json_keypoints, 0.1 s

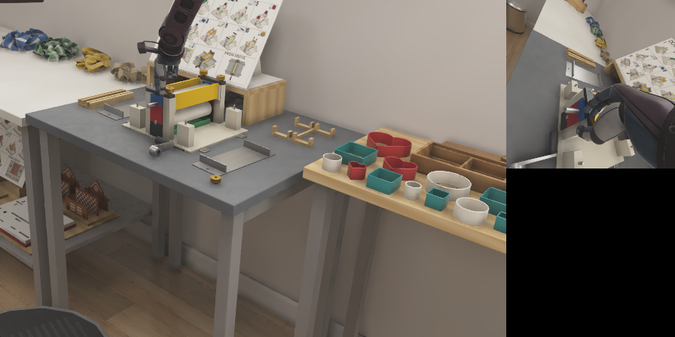R 425 -2 973, 0 0 -100, 33 95 0, 23, tips 15 22 104, 20 58 106, 6 58 105, -8 34 55, -18 32 49. Base. Camera -287 -1295 1415, 57 71 -40, 80 -60 8
{"arm": {"points": [424.9, -1.8, 1092.7, 417.7, -22.5, 972.8, 431.7, 18.2, 972.6], "thumb": [15.4, 22.2, 104.1], "index": [19.8, 57.9, 105.7], "middle": [5.5, 58.0, 105.4], "ring": [-8.0, 34.2, 55.1], "little": [-18.1, 32.4, 49.5]}, "base": [0.0, 0.0, 0.000]}

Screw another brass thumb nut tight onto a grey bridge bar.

{"arm": {"points": [456.0, -17.6, 1093.1, 448.6, -38.4, 973.2, 462.7, 2.2, 973.0], "thumb": [13.0, 22.0, 104.3], "middle": [5.4, 57.1, 105.1], "ring": [-8.0, 34.2, 55.2], "little": [-17.6, 32.4, 49.0]}, "base": [-0.1, 0.1, 0.001]}
